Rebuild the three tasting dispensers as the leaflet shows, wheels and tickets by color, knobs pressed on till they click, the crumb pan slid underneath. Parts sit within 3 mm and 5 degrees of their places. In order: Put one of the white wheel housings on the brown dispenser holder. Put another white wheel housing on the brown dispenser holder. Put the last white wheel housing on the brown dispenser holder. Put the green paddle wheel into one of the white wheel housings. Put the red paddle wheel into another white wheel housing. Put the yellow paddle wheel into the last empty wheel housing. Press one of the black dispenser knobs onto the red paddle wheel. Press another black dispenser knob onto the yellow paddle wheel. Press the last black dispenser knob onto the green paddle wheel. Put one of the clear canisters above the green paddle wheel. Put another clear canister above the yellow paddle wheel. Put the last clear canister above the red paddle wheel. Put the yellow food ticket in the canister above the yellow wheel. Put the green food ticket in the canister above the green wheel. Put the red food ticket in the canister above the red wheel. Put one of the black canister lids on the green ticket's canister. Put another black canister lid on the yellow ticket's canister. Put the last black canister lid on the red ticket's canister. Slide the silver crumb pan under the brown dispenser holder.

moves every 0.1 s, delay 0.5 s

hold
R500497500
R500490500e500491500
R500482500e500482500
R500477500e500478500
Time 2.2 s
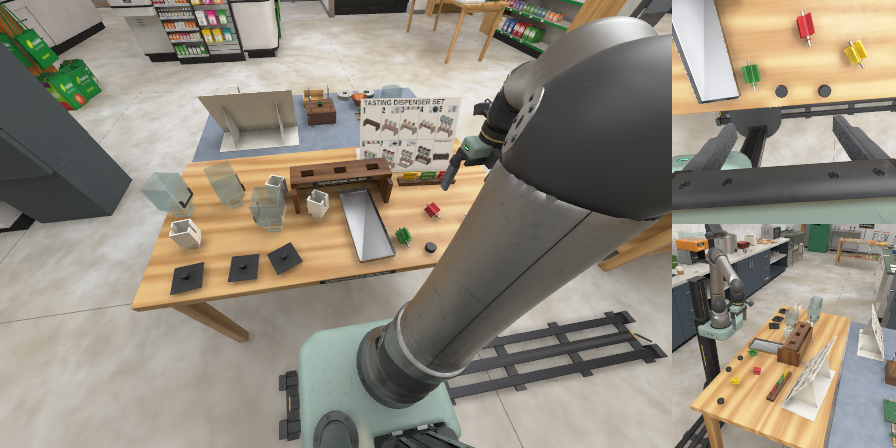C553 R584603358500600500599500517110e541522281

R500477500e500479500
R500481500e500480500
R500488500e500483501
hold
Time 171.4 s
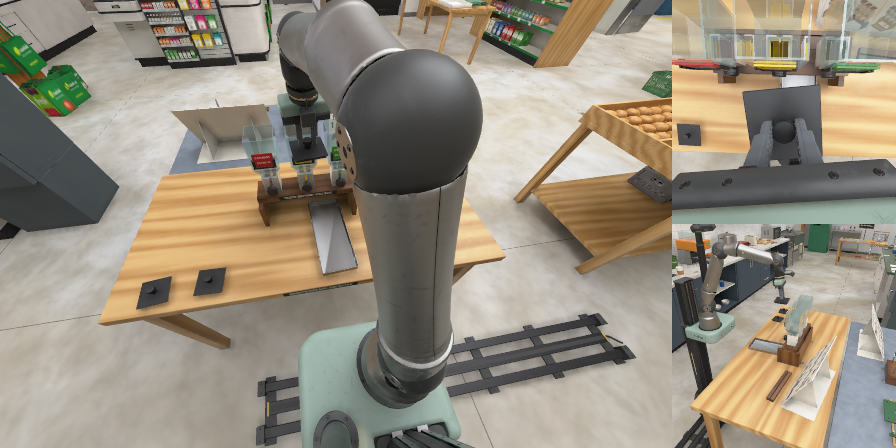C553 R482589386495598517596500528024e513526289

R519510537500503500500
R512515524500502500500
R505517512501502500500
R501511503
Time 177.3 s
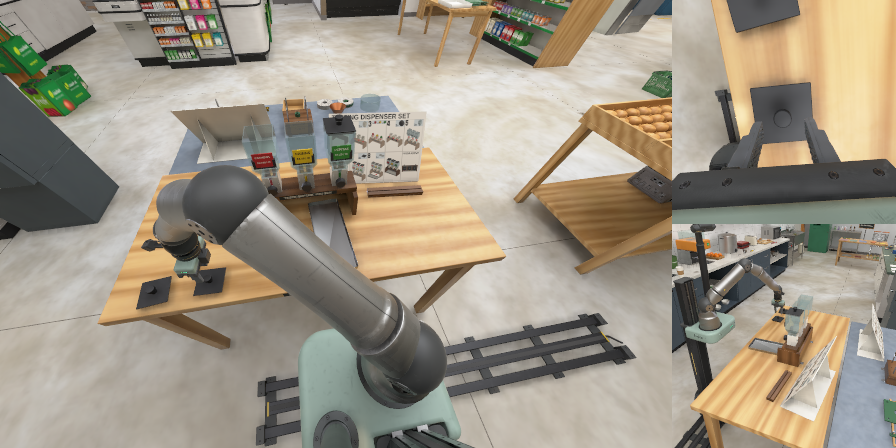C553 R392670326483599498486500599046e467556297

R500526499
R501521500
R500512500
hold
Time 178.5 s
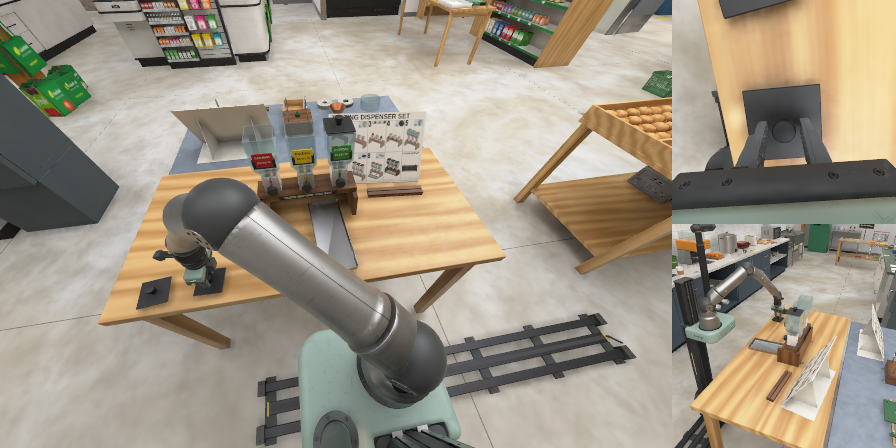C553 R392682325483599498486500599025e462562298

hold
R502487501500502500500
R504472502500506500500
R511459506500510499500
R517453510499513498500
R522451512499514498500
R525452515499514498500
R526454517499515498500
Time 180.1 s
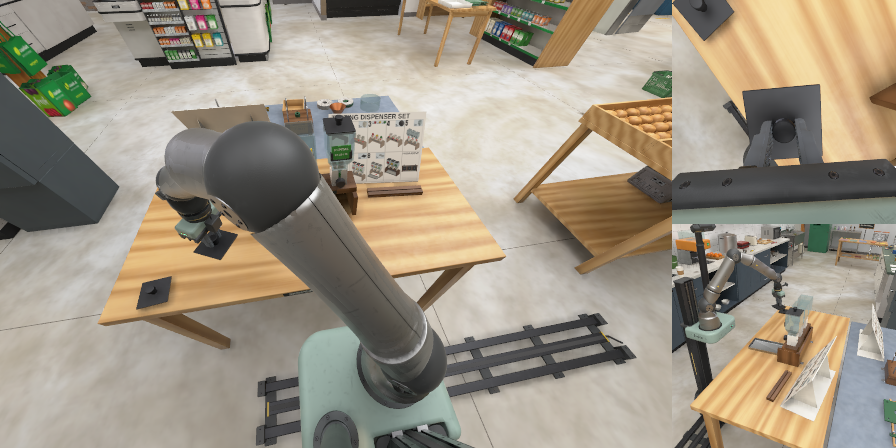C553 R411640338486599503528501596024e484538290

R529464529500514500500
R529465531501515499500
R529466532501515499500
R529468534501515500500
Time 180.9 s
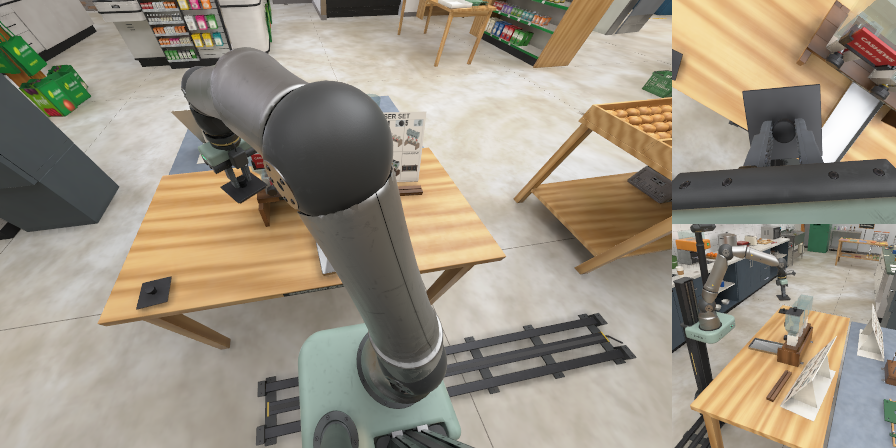C553 R437605362491599509568500574024e499530288

R528479542501515501500
R528484546501514501500
R527490546502514501500
R522500543502513501500
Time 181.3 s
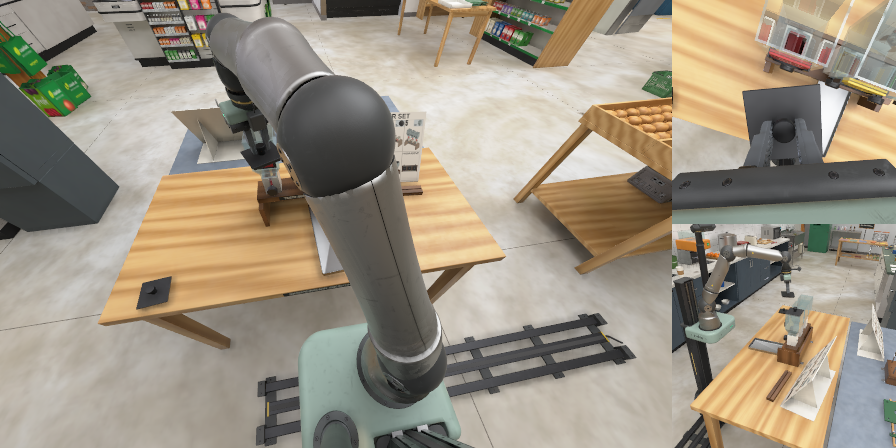C553 R452590380493599511584499554024e500531293

R518509537502512500500
R511516525501509500500
R505517512501506501500
R502510504
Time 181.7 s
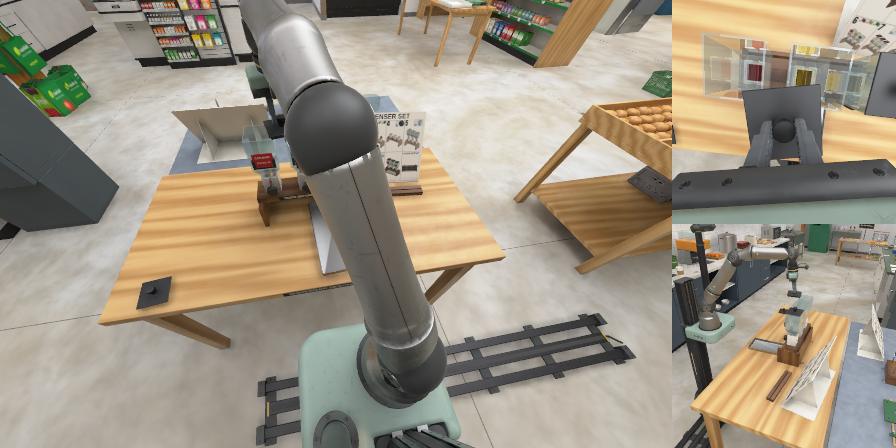C553 R462582397495599514593500537024e499537306

R500503500500501500500
hold
hold
R499505500501500500500
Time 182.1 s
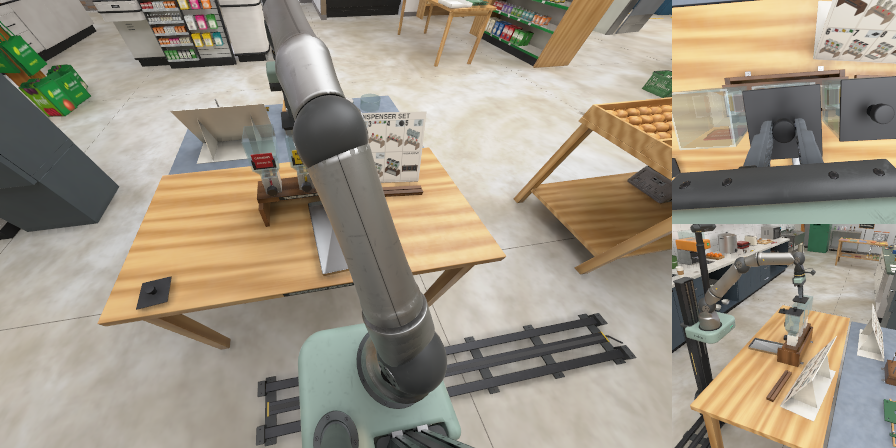C553 R471586413497599516598500518024e498545318

R499510500
R500512499
R501512499e495500496
R500507500e495500498
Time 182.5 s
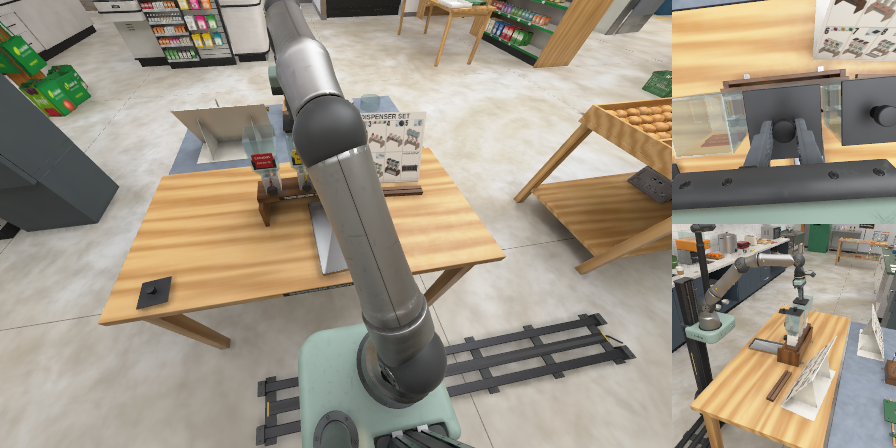C553 R471588413497599517599500516024e498545318

Re499500500
R501500500
hold
R500500500500500499512
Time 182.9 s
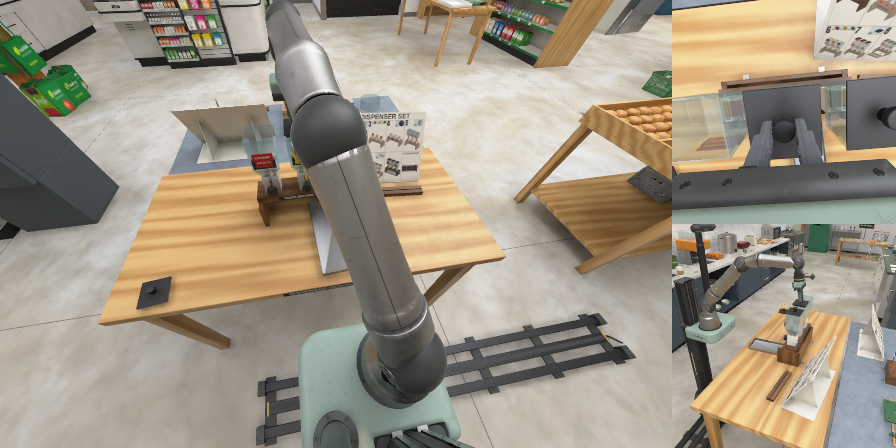C553 R471592413497598517599500516024e498545317

hold
hold
hold
hold
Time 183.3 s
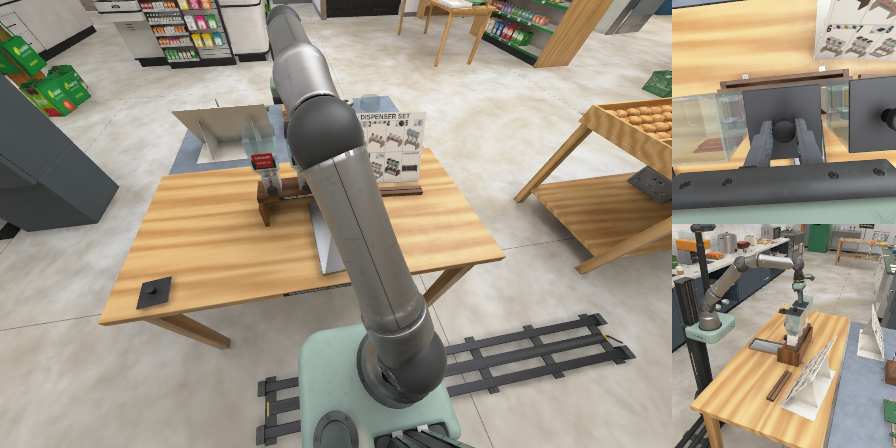C553 R471593413497598517599500516024e497545316

hold
R500489500
R499479499500499501500
R495482492500496501500
R488490484499493500500
R477500472499490500500
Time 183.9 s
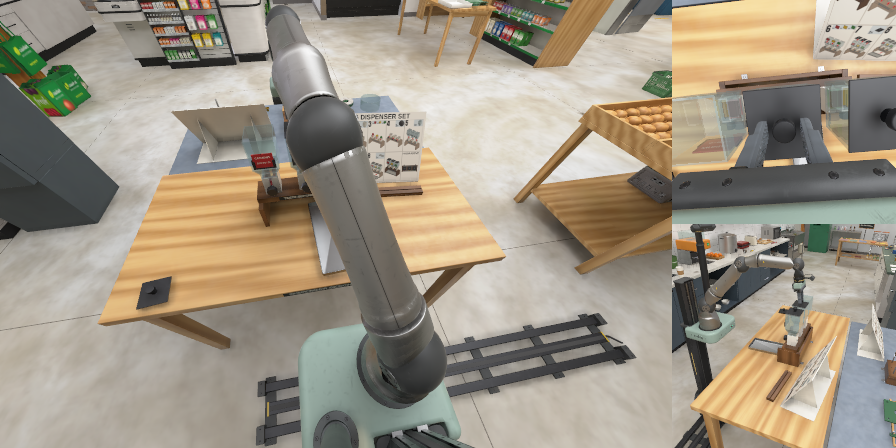C553 R471593413498598517599499516036e496545316

R470509464499488500500
R467515460498486500500
R465519461498485500500
R465520462499485501500
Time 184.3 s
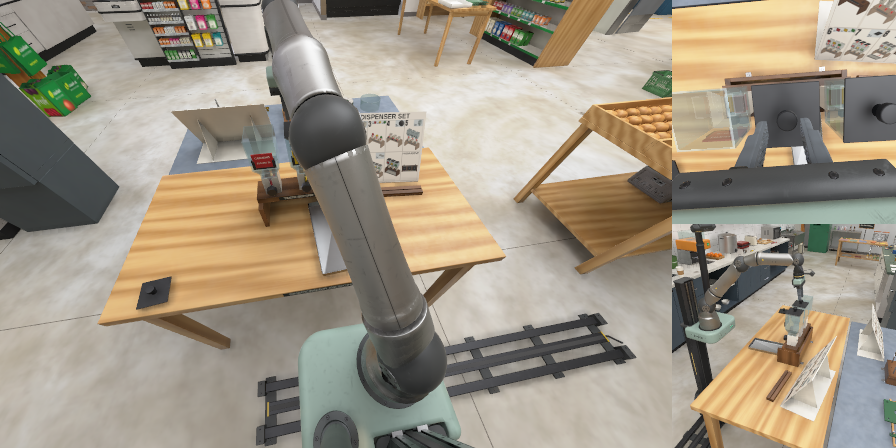C553 R469587411496598517598500521036e497544316

R464520462499485501503
R464522464498485501500
R463523465498485501500
R463523465499486502500
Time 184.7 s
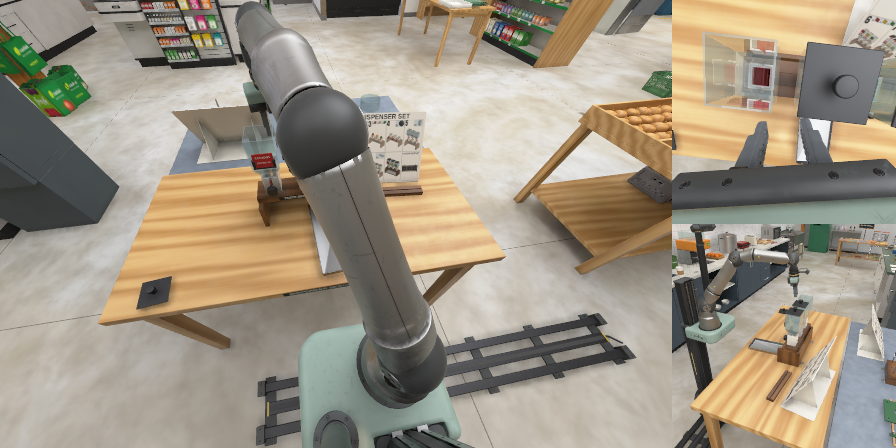C553 R456591395493599514592501539036e496538306

R462523466500486502503e489501489
R462524468500485502500
R461524468500485502500
R462524469500485502500
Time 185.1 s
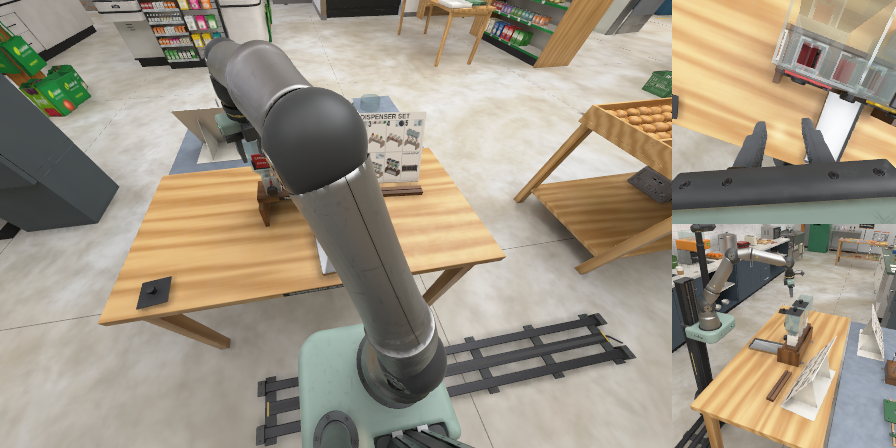C553 R440601379489599510581503559039e495535297

R461525469500485502503
R460526470500486502500
R460525470500486502500
R460525471500485503500
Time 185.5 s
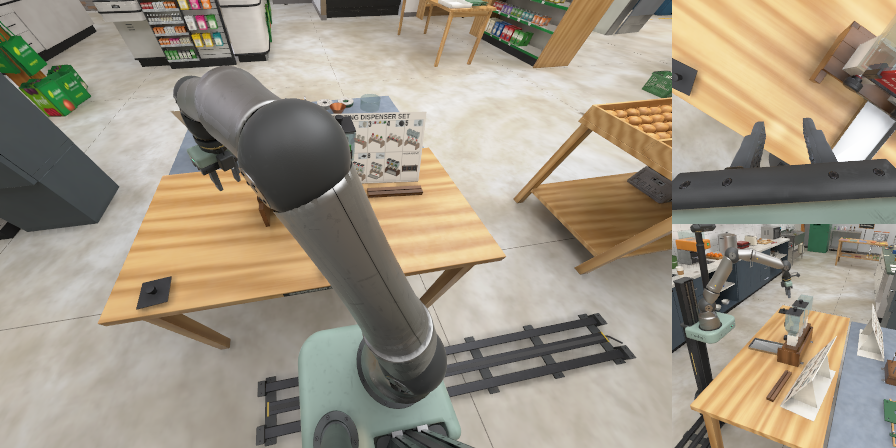C553 R423611364485599507565505576042e491535293

R460526472501485503500
R460527473501486503500
R459527473501486503500
R459528475501485503500e475523499
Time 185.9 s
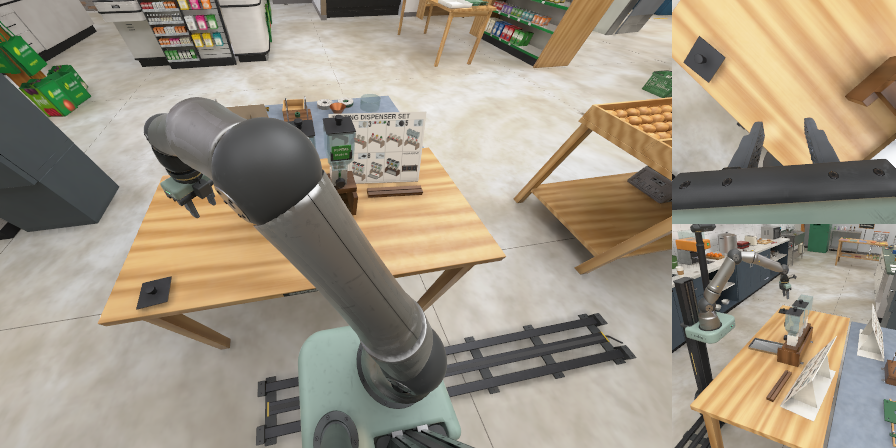C553 R406623350481598503546506588045e484539292

R459529475501485504500
R460529476501486504500
R461529478502486504500
R460531479502486504500
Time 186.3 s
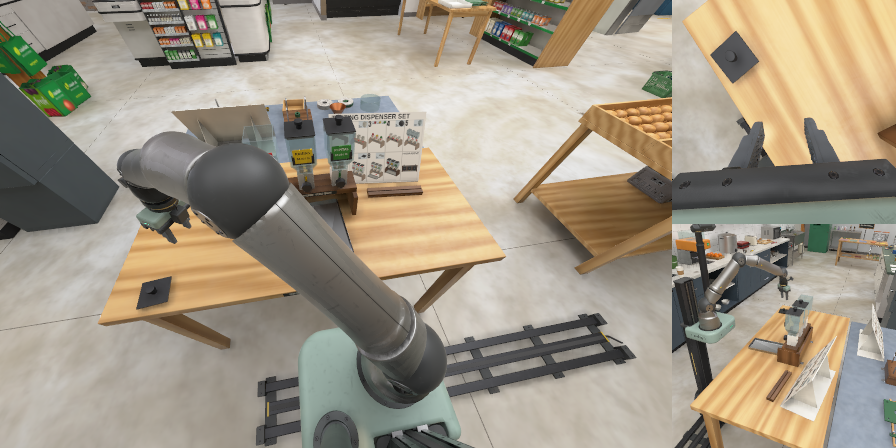C553 R388634337477597499525507597045e475545293

R461534479502486504500
R464536482502486504500
R469536485502487504500
R479531491502490503500
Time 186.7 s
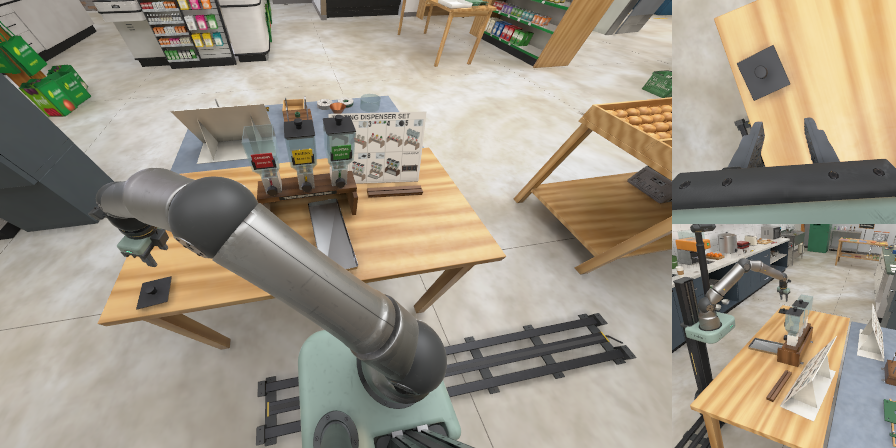C553 R370647326473596495502506600045e464557293

R489522496501494503500
R496511499500497502500
hold
hold
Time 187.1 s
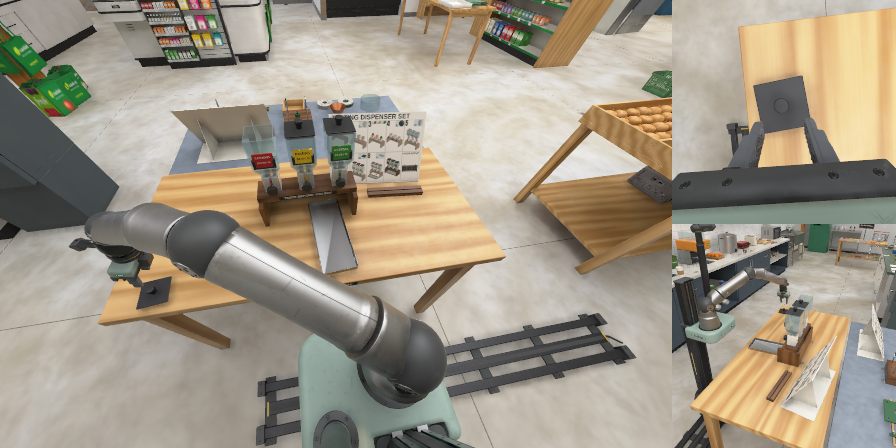C553 R353662317469595492480502598045e453573294

hold
hold
R500512500501500500500
R500524500
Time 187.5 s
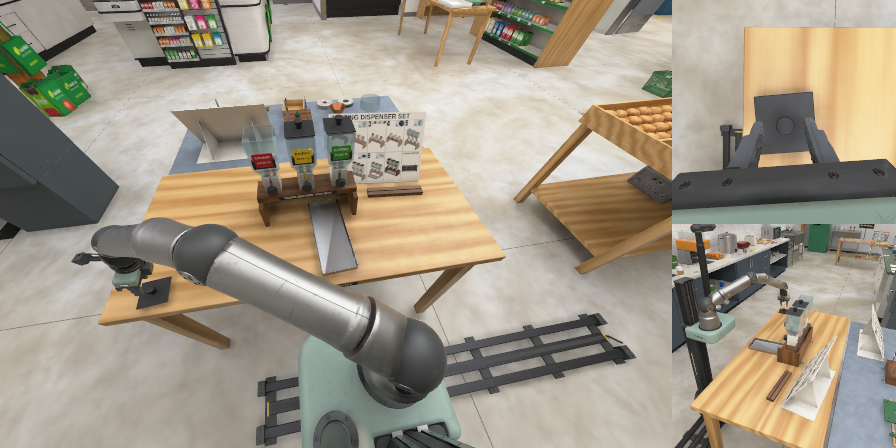C553 R349671315467594490472500596045e449583295

R500527500
R500522501
R500512500
hold
hold
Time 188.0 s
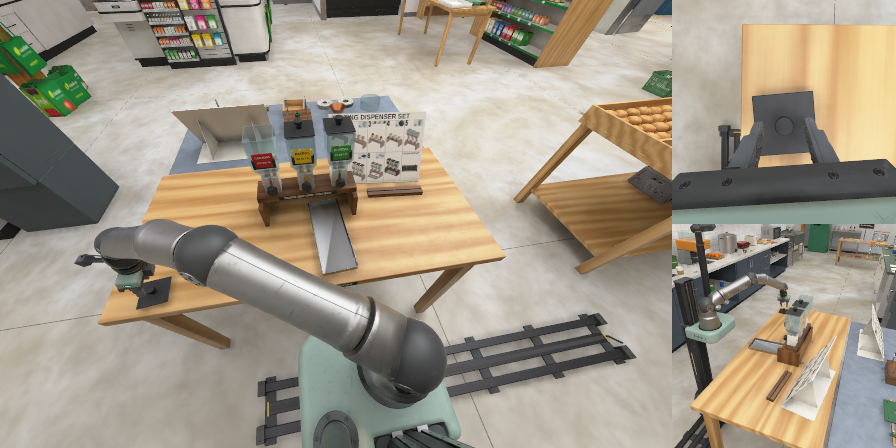C553 R349674315467594491472500596045e448584295

R500500500500500500460
R500500500500500500460
R500500500500500500465
hold
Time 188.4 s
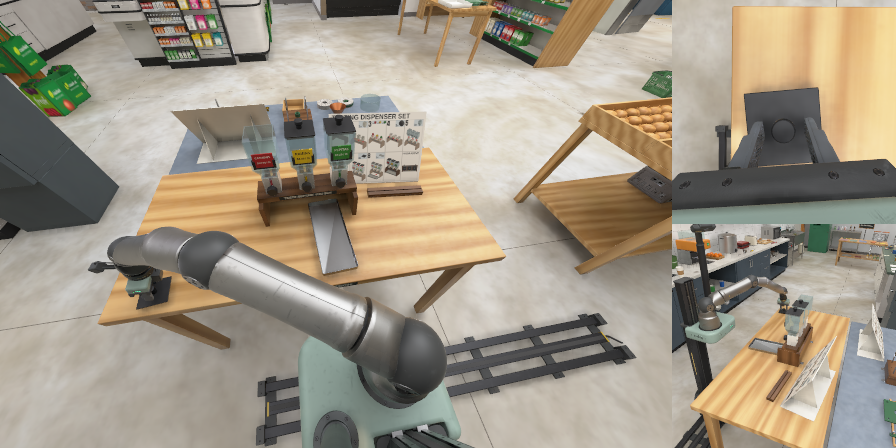C553 R349682315467594491472500596045e447590296

hold
hold
R502487502500503500500
R505472505499506499500
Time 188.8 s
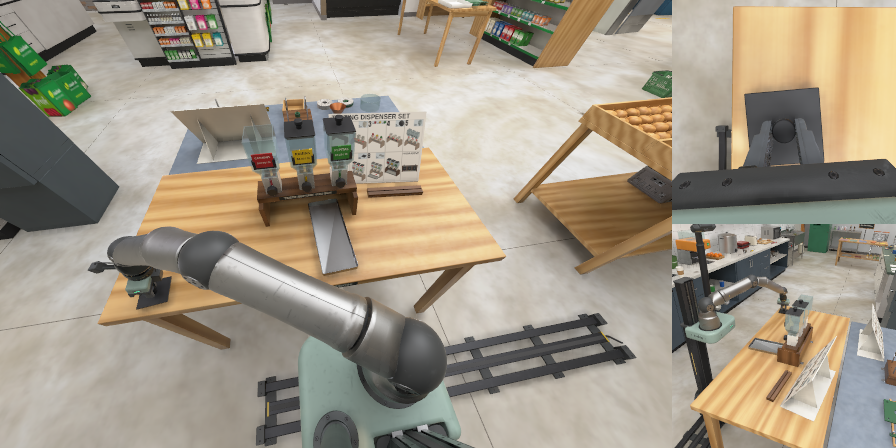C553 R349682315467594491472500596024e447589296

R511461511499510497500
R517456518499513496500
R520454520499515496500e514467494
R522454522499516497500e514468493
R523456523499516497500
R525457524500515497500
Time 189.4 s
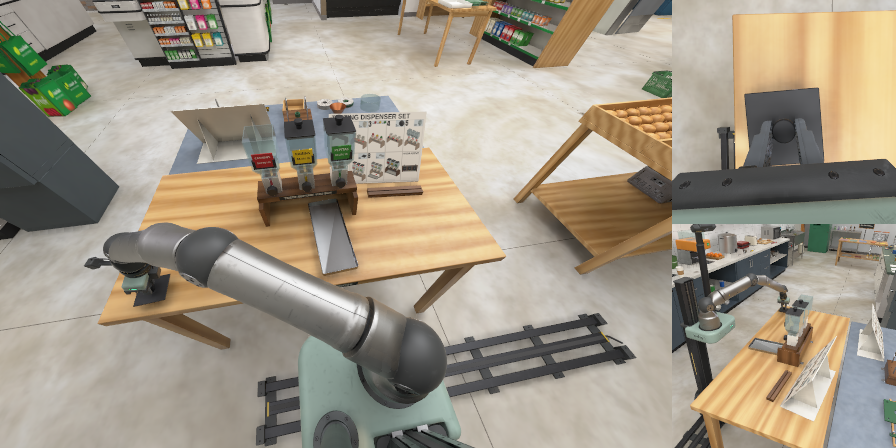C553 R350678316467594492475500597024e448585295

R525459525500515497500
R525459526500516497500
R527460528500516497500
R528460528500516498500
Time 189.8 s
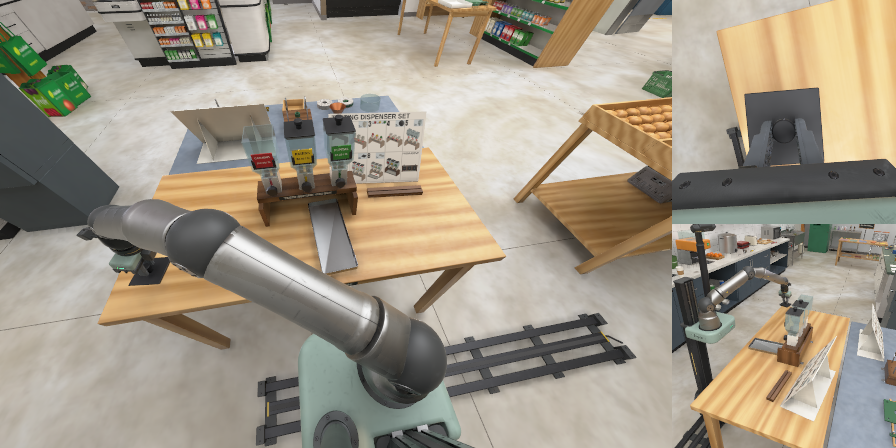C553 R358656325471596497499502600024e454570293

R528461528500516498500
R528463529501515498500
R529465530501515499500
R530465530501516499500
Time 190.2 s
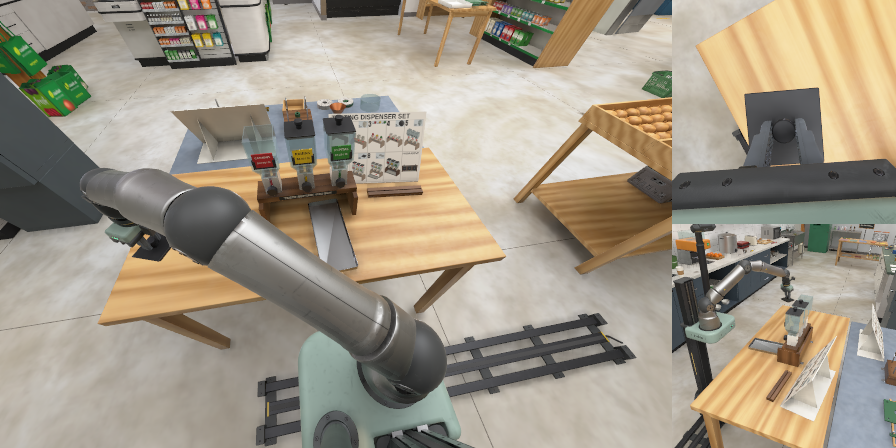C553 R369637336475597504523502597024e462559292

R531466531501516499500
R532468532501516499500
R533469533502516500500
R533471533502516500500
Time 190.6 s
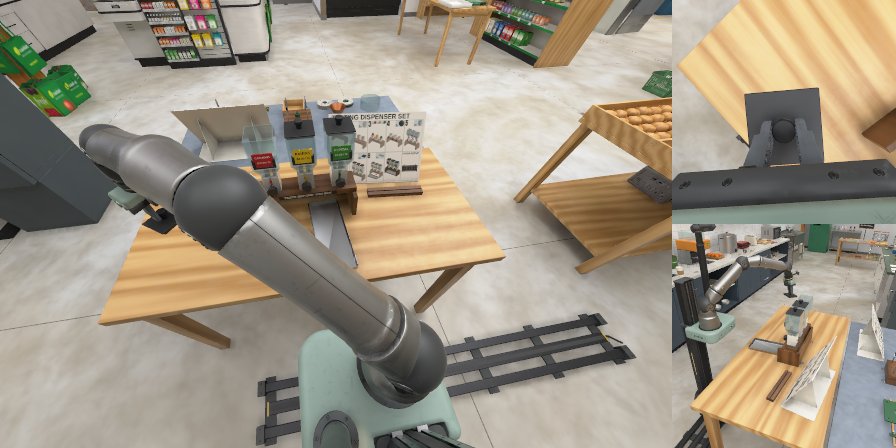C553 R382620349479597510546501589024e469552293

R533472534502516500500
R535475535502515501500
R536477536502515501500
R537479537502516501500
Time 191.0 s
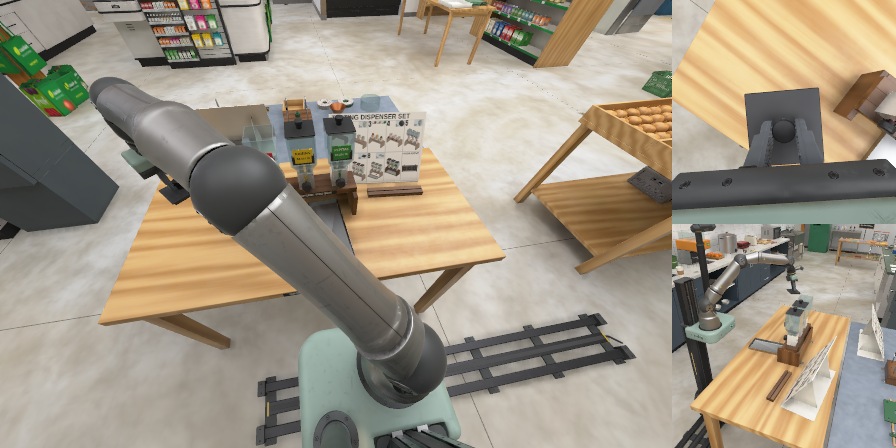C553 R396605363483597516566499575024e475547295

R537484538502516501500e506503513
R538488538503515502500e506503513
R537493538503515502500e508503514
R536499536503515502500e508504515
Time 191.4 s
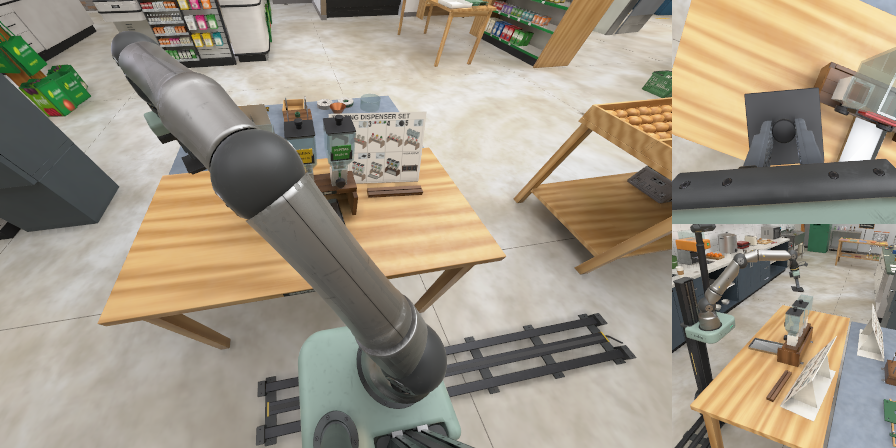C553 R411593378487597522582498557024e480545299

R528506528503512501500e506502509
R517510517502508501500e502501504
R508507508
hold
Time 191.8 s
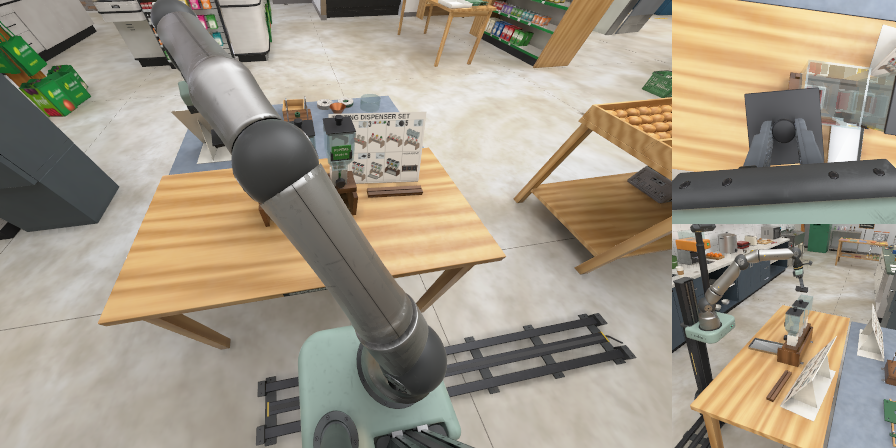C553 R425586393491596527592498538024e483546305

hold
hold
R499506500
R498511499
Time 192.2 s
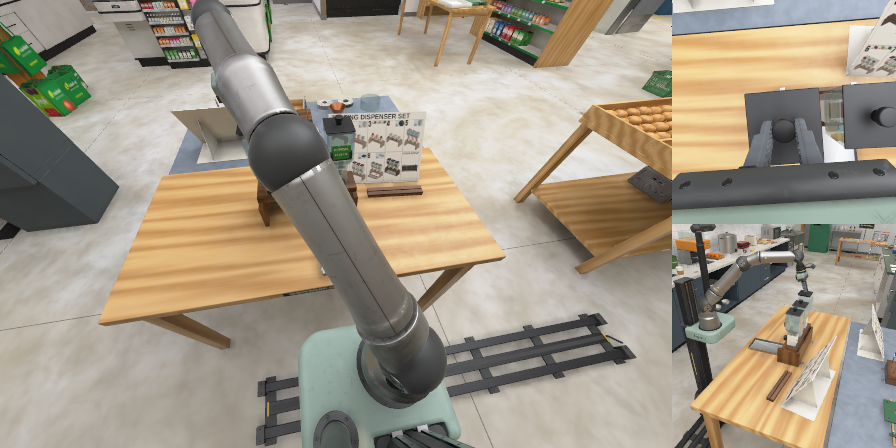C553 R439586407494594532598500519024e485547310

R498513500
R500512500
R501508500
hold
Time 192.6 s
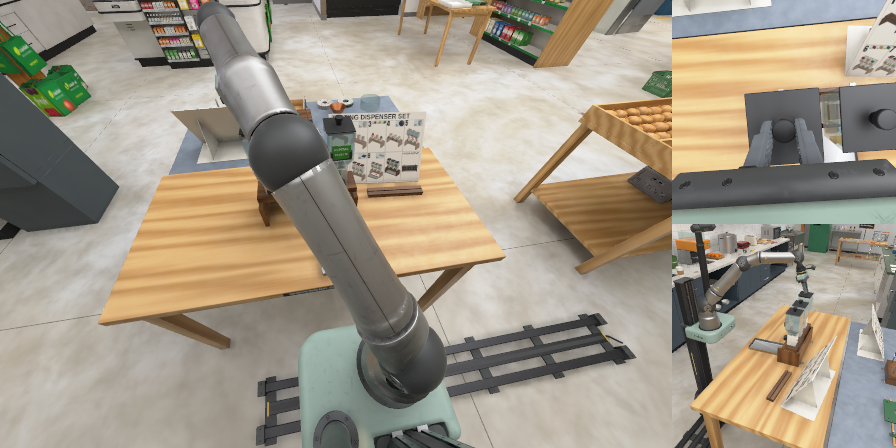C553 R440587408494594533598500517024e485547310

hold
hold
R500500500500501500512
hold
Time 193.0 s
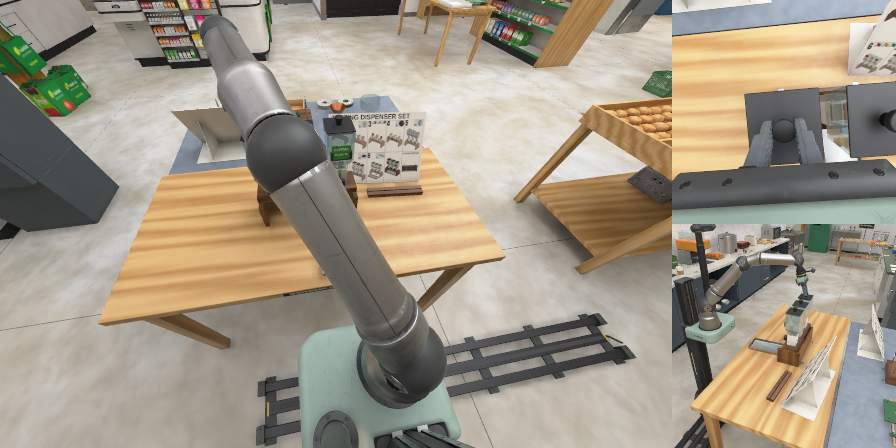C553 R440593408494594533598500517024e485547309

hold
hold
hold
hold
R500489500
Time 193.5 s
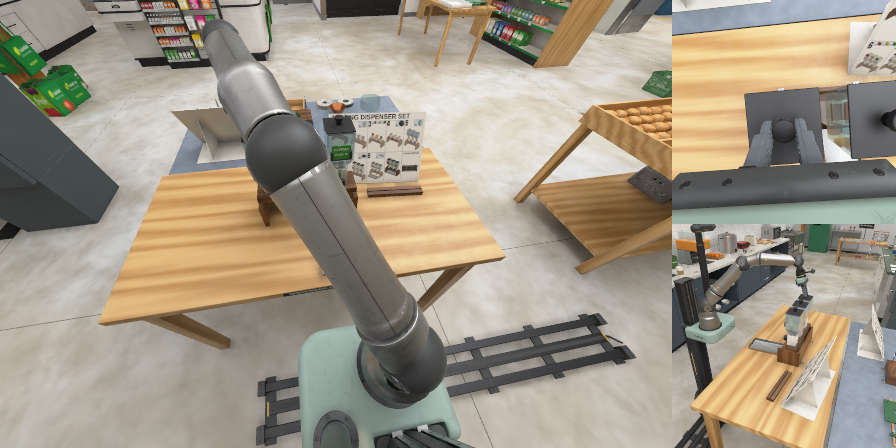C553 R440593408494594533599500517024e485547309

R501479499
R506480494499499499500
R511489486498499499500
R520502476496499499500
R528513467495499499497
R531523465495500499500
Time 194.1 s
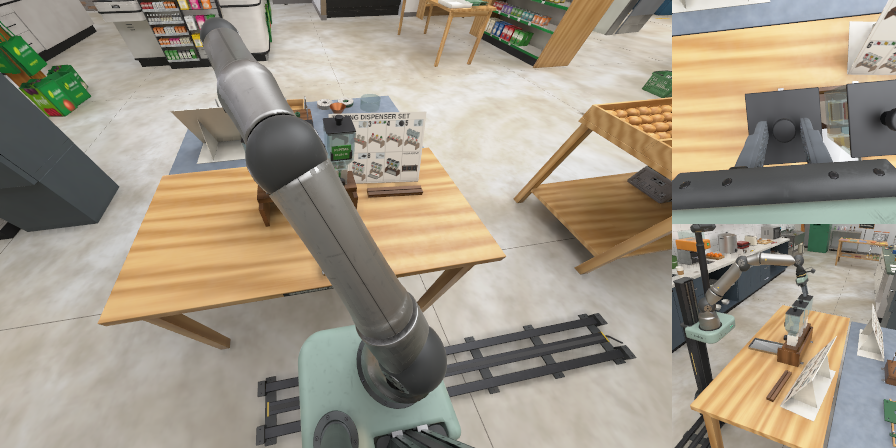C553 R440591408495594533599500517036e485547309

R531530466494500499500
R530534469494499499500
R529537471494499499497
R527540473494499498500
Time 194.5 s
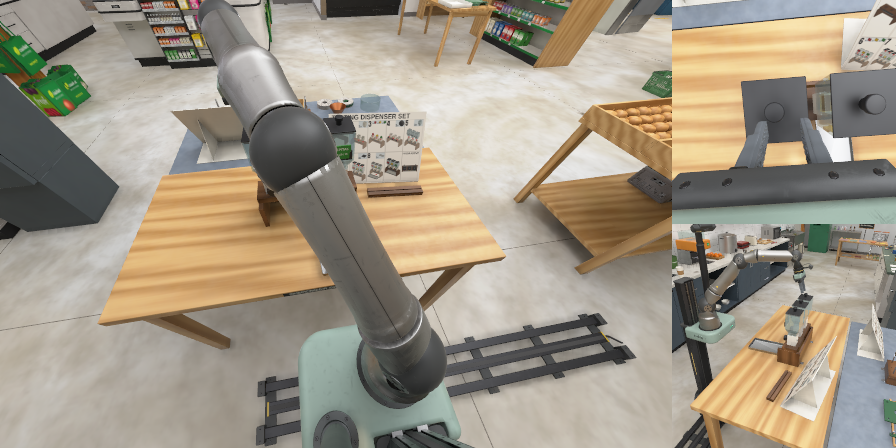C553 R445587402495595530598499518036e489541304

R525542477494499498500
R524545481494499499500
R522547484494499499500
R519549488494499499500e491506511
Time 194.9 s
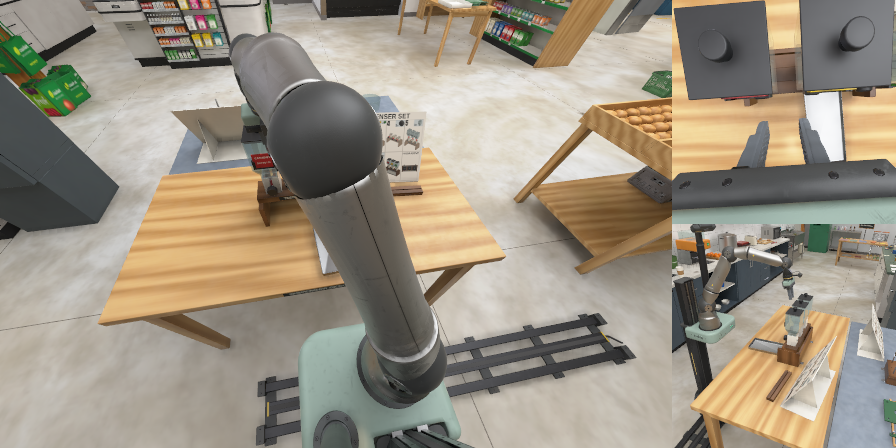C553 R459599387496597522598499519033e499531293

R515551491494499499500
R511551494494499499500
R509549498495499499500
R505538499496499499500
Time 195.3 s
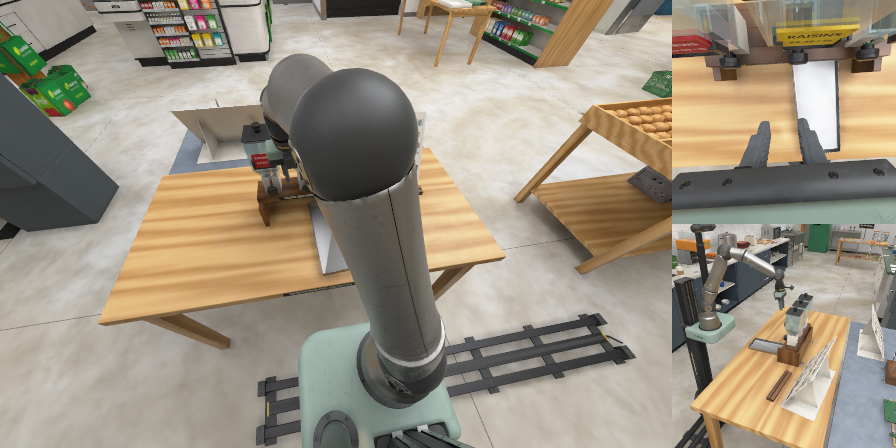C553 R470618377498599514598499521030e504529290

R502525499
R500512500499500500500
hold
R500500500
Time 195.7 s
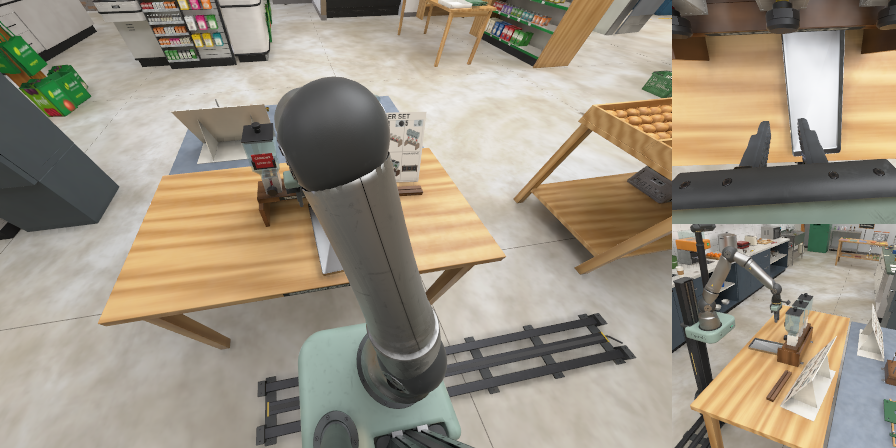C553 R477641373499600504597500522030e499533297

hold
hold
hold
R500512500
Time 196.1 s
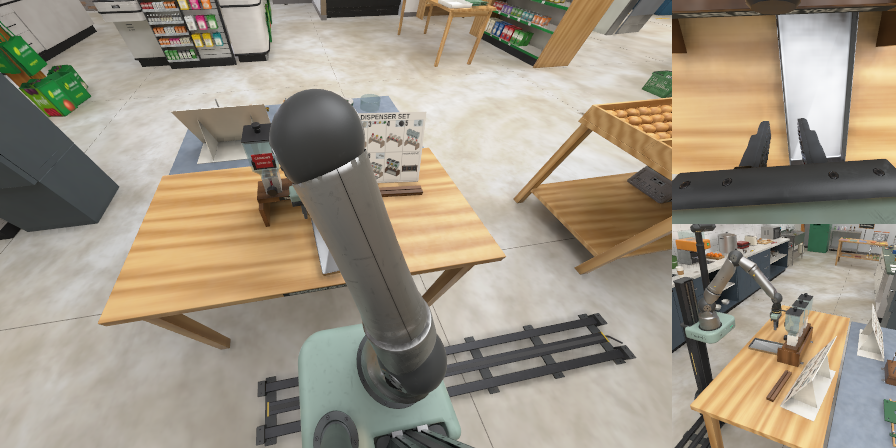C553 R479653372500600500597500523030e495538304

R500527500
R501541500
R501548500
R501547500
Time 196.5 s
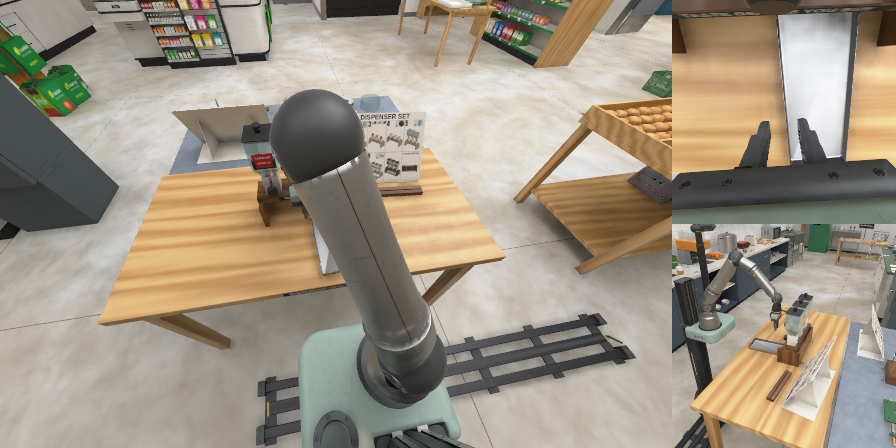C553 R479653372500600500597500523030e495538304

R500542500e489522520
R500532499e492518515
R500523499e496513511
R501512500e498507506
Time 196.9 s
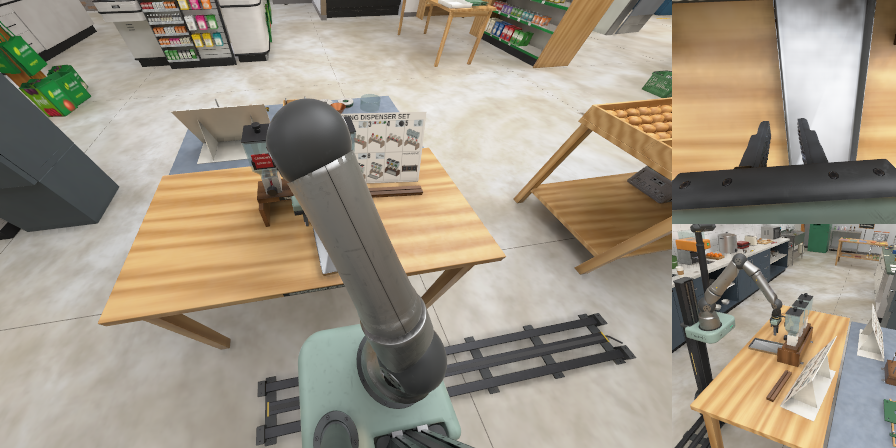C553 R479667372500600500597500523030e492542309

hold
hold
R500500500500500500470
hold
